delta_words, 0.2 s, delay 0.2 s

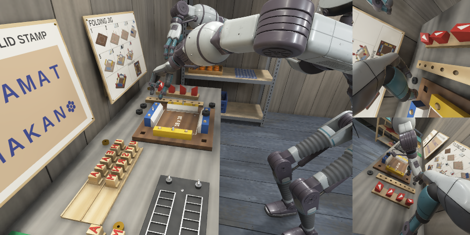R -2 268 1169, 0 100 -1, -35 -1 -94, 119, tips 22 -35 139, 30 150 140, 6 151 141. L -92 396 927, -32 90 -30, 70 1 -72, 26, tips 22 -25 154, 22 -90 155, 8 -54 93. Camera 479, 1 50 87, 100 -1 0

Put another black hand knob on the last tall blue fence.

R down 1 tipaway 0t500500500i500500500m500500500 L left 49 down 30 away 15 tipnear 4 cw 4 tipleft 2 close 1t500500500i500500500m500500500
